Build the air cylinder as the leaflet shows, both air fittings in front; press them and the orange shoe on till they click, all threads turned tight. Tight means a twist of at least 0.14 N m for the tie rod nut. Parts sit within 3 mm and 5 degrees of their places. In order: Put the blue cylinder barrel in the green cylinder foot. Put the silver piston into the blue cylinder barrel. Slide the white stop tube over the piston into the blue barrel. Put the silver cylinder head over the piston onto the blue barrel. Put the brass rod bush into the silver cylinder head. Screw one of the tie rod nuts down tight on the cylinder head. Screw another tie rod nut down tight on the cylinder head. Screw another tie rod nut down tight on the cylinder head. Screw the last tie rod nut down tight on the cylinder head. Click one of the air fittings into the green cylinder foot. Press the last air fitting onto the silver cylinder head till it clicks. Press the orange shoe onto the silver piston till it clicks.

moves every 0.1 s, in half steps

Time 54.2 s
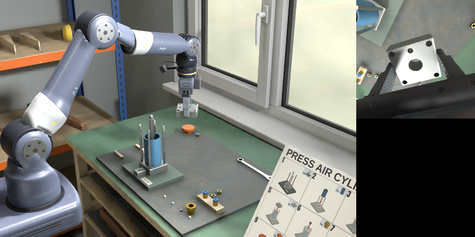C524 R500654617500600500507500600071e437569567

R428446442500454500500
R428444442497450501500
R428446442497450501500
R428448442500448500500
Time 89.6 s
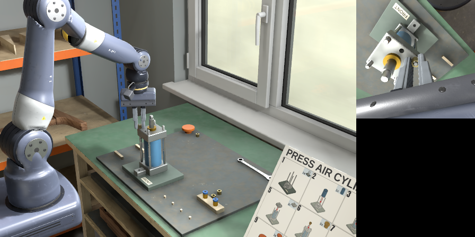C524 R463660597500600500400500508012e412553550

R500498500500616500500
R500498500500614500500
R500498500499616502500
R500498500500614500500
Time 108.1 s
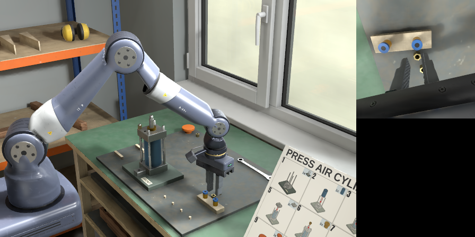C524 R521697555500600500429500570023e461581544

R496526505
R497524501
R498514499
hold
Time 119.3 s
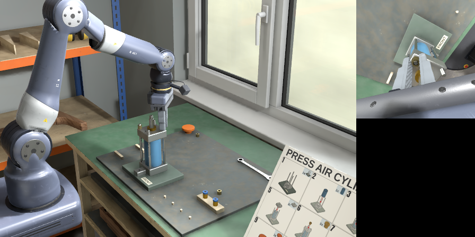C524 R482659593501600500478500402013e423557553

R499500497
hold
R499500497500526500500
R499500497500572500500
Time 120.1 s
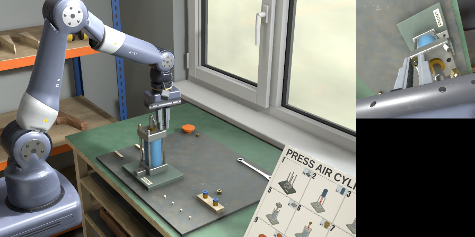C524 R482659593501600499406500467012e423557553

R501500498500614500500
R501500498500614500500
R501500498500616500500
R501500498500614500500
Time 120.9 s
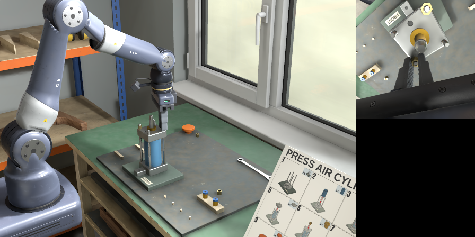C524 R482659593500600500483500599012e423557553

R501500498500616500500
R501500498500614500500
R501500498500616500500
R501500498500616500500
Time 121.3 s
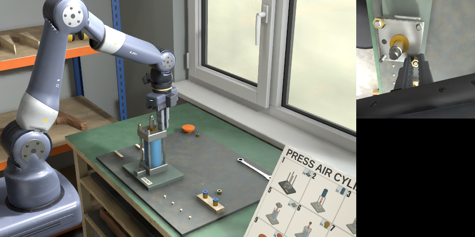C524 R482659593500600500565500576012e423557553

R501500498500614500500
R501500498500614500500
R501500498500616500500
R501500498500614500500
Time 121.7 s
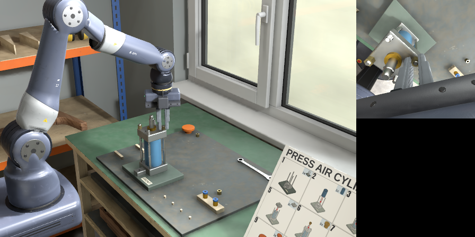C524 R482659593500600500600500499012e423557553

R499500497500614500500
R499500497500614500500
R499500497499588502500
R499500497500542500500
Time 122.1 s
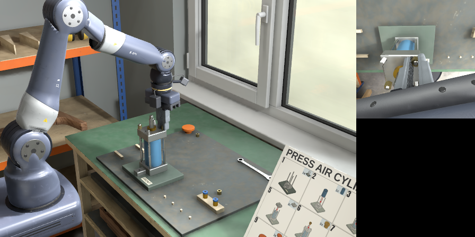C524 R482659593500600500575500433012e423557553

R499500497500510500500
hold
hold
R499500497500500500510
R499500497500500500508
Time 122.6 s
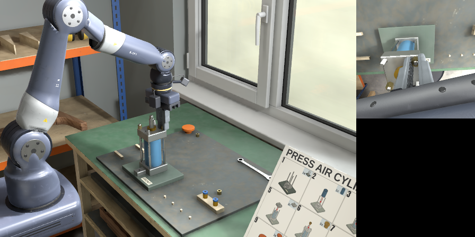C524 R482659593501600500574500432012e423557553

hold
hold
R500498500500474500500
R500498500500428500500
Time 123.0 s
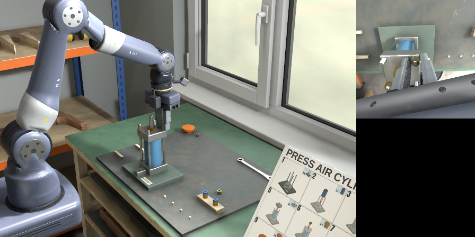C524 R482659593500600500579500438020e423557553

R500500500500396500500
R501500498500386500500
R499498497500386500500
R499498497500384500500
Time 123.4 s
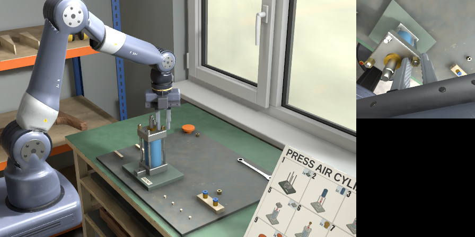C524 R482659593500600500599500516020e423557553

R498500499500384500500
R500500500500386500500
R501498498500386500500
R499498497502386501500
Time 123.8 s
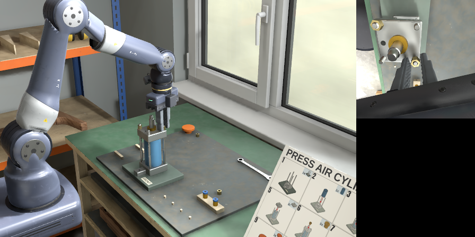C524 R482659593500600499551500586020e423557553

R499500497502384501500
R500500500500386500500
R500498500500386500500
R498498499500386500500
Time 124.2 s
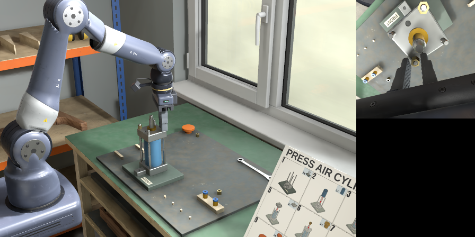C524 R482659593500600500467500594020e423557553

R499500497501386498500
R499500497501384498500
R501498498500386500500
R501498498500386500500
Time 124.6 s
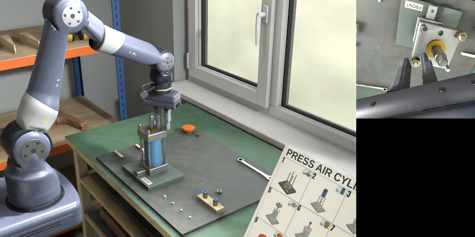C524 R482659593501600500406501535020e423557553

R498500499500386500500
R498500499500386500500
R501498498500386500500
R501498498500386500500
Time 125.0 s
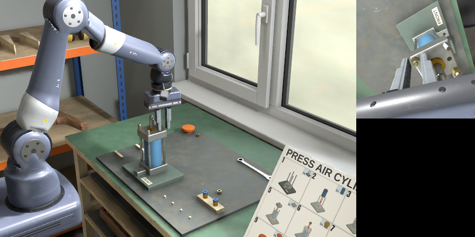C524 R482659593500600500413500451020e423557553

R498500499500384500500
R498500499500384500500
R499500497500412500500
R501498498501458498500
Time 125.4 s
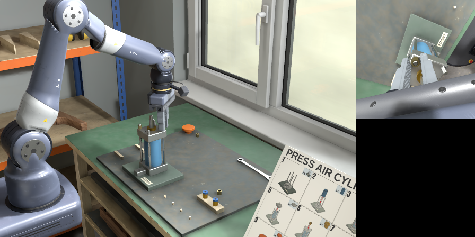C524 R482660593500600499474499403020e423557553

hold
hold
hold
R498500499500500500480
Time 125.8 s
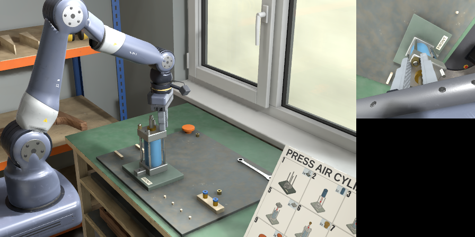C524 R482659593501600500478500402020e423557553

hold
hold
hold
R501498498500526500500
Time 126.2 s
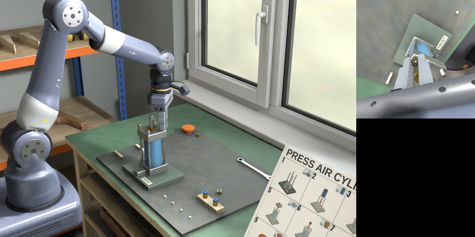C524 R482659593501600500476500403012e423557553

R501498498500572500500
R501498498500604500500
R501498498500614500500
R501498498500614500500
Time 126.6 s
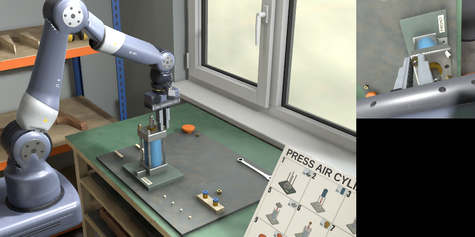C524 R482660593501600499415500447012e423557553

R501498498502616501500
R499498497500616500500
R499498497500614500500
R499498497500614500500
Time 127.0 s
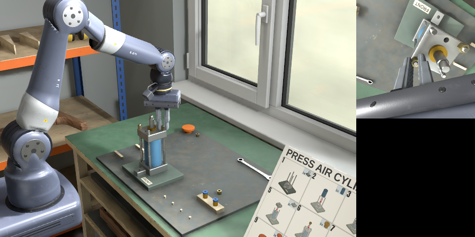C524 R482660593501600500405501531012e423557553

R501498498500614500500
R501498498500616500500
R499498497500614500500
R499498497500614500500
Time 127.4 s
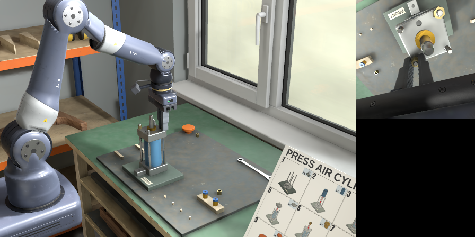C524 R482660593501600500463500593012e423557553

R499498497500616500500
R499498497500614500500
R501498498500614500500
R501498498500614500500
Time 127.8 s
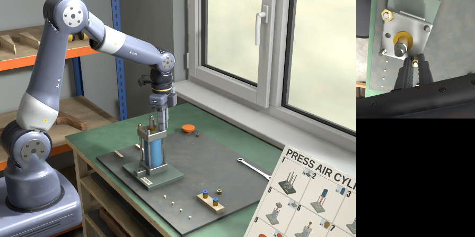C524 R482660593500600500547500588012e423557553

R501498498500614500500
R501498498500616500500
R499498497500614500500
R499498497500614500500
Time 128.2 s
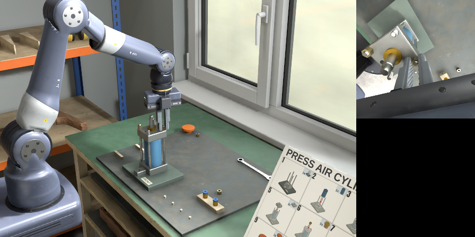C524 R482660593500600500598500520012e423557553

R501498498500614500500
R501498498500614500500
R501498498500614500500
R501498498500590500500
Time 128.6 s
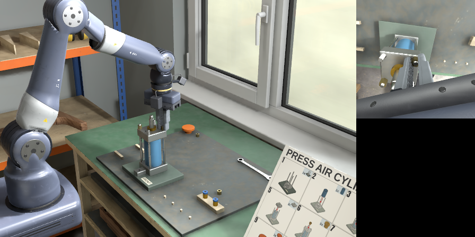C524 R482660593501600500580499440012e423557553

R501498498500544500500
hold
hold
R501498498500498500510
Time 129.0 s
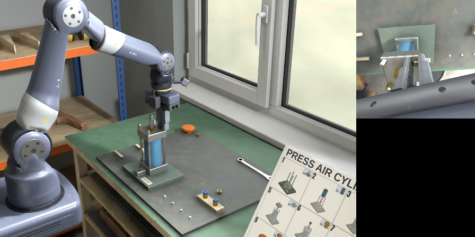C524 R482660593501600500573499432012e423557553

R501498498500498500508
hold
hold
R498500499500492500500
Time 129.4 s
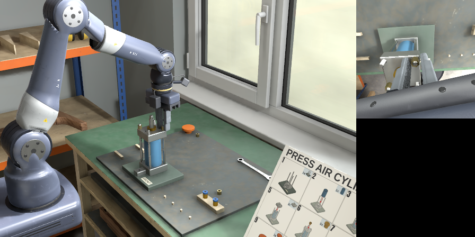C524 R482660593501600500574499433020e423557553

R498500499500452500500
R498500499500408500500
R499500497500390500500
R499498497500386500500
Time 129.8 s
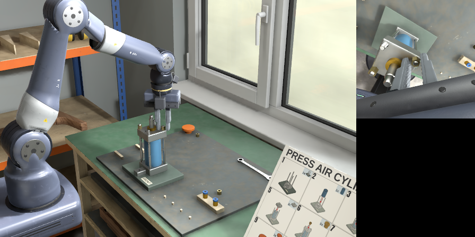C524 R482660593501600500600499494020e423557553

R501498498500386500500
R500498500500384500500
R498500499500386500500
R498500499500386500500
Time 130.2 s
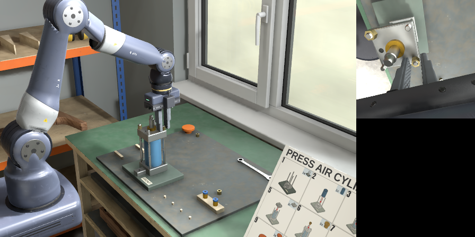C524 R482660593501600500569500572020e423557553

R499498497500384500500
R501498498500384500500
R501498498500386500500
R500500500500388500500
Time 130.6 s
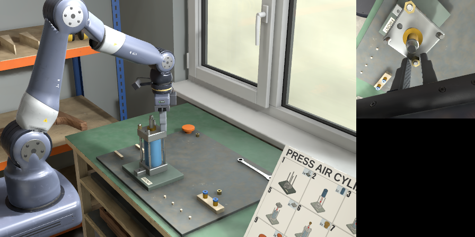C524 R482660593501600500488500599020e423557553

R498500499500386500500
R499500497500386500500
R499498497500384500500
R501498498500384500500
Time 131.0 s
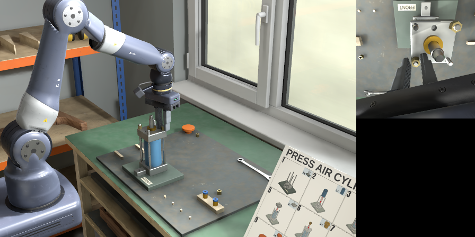C524 R482660593501600500416501555020e423557553

R500498500500386500500
R498500499500386500500
R499500497500386500500
R499500497500384500500
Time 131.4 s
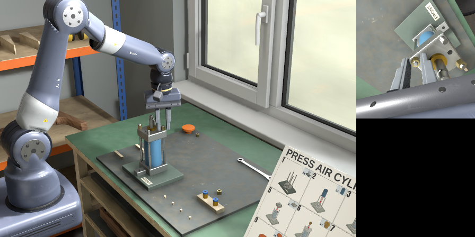C524 R482660593500600500404500472020e423557553

R501498498500384500500
R500498500500386500500
R500498500500386500500
R498500499500392500500
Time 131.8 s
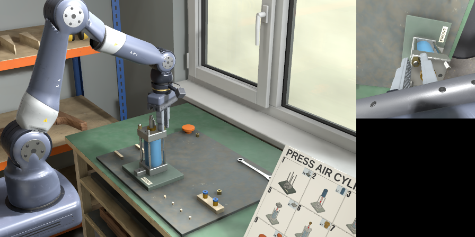C524 R482660593500600499459500409020e423557553

R499500497501434498500
hold
R499498497500498500500
hold
R500500500500500500480
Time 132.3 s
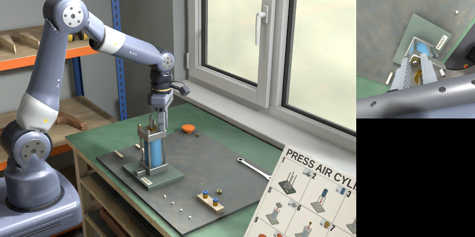C524 R482660593500600499478500402020e423557553

hold
hold
hold
R499498497500508500500
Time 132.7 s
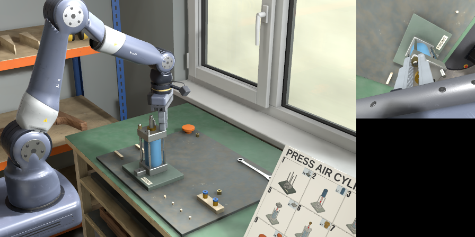C524 R482660593501600500478500402012e423557553

R499498497500548500500
R499498497500592500500
R499498497500610500500
R499498497500614500500
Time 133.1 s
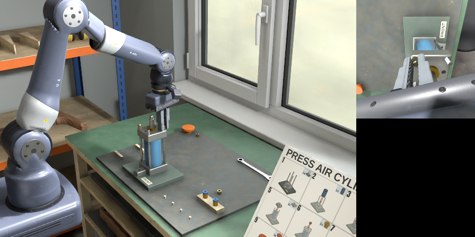C524 R482660593500600500429500430012e423557553

R501498498500616500500
R501498498500614500500
R501498498500614500500
R501498498500614500500
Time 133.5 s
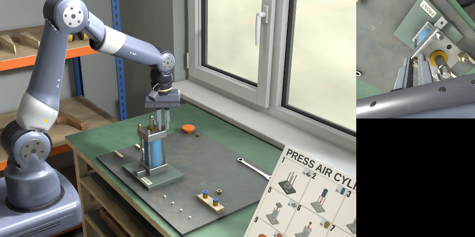C524 R482660593500600500401500510012e423557553

R501498498500614500500
R501498498500614500500
R501498498500616500500
R501498498500614500500
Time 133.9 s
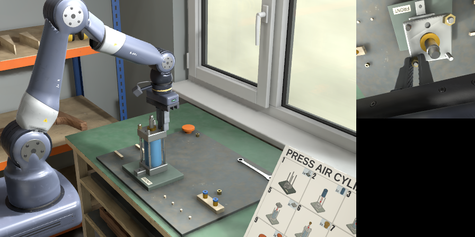C524 R482660593500600500444500583012e423557553

R501498498500614500500
R501498498500616500500
R501498498500614500500
R501498498500614500500
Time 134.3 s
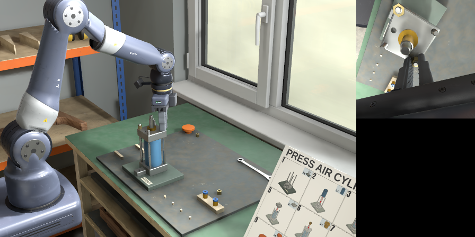C524 R482660593500600500527500596012e423557553

R501498498500614500500
R501498498500614500500
R501498498500614500500
R501498498500616500500
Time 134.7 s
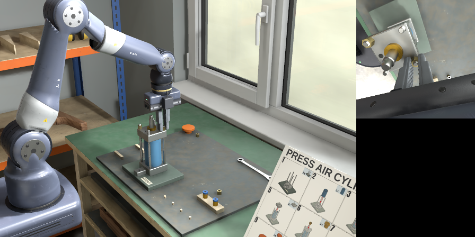C524 R482660593500600500591500541012e423557553

R501498498500614500500
R499498497500612500500
R499498497500614500500
R499498497499608502500
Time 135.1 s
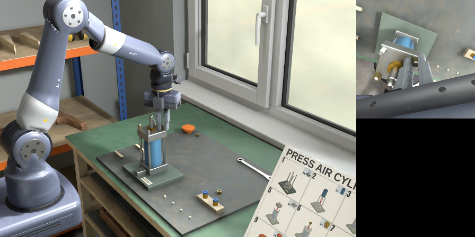C524 R482660593501600500590499457012e423557553

R499498497499568502500
R499498497500522500500
hold
R499498497500500500500
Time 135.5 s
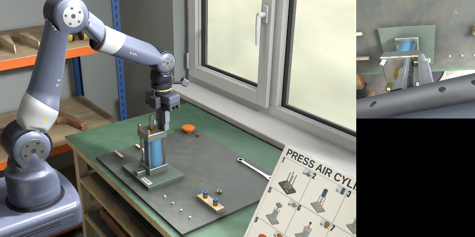C524 R482660593500600500574500432012e423557553

R499498497500500500510
R499498497500500500508
hold
hold
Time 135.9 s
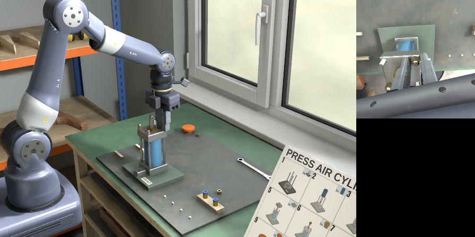C524 R482660593500600500574500432020e423557553

R500500500500492500500
R500500500500454500500
R500498500500412500500
R499498497500394500500
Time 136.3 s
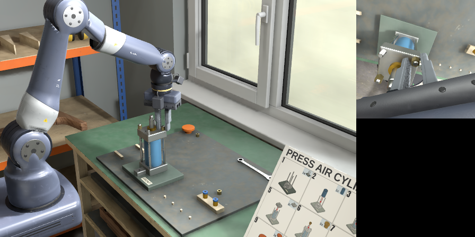C524 R482660593500600500596500471020e423557553

R499500497500390500500
R501500498500390500500
R500498500500390500500
R498498499500390500500
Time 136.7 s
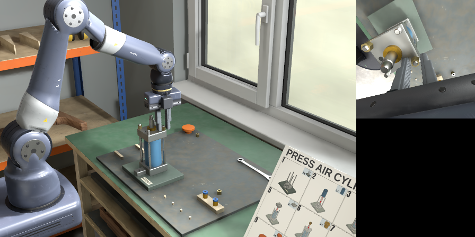C524 R482660593500600499585500552020e423557553

R499500497502390501500
R499500497502390501500
R501498498500390500500
R500498500500390500500
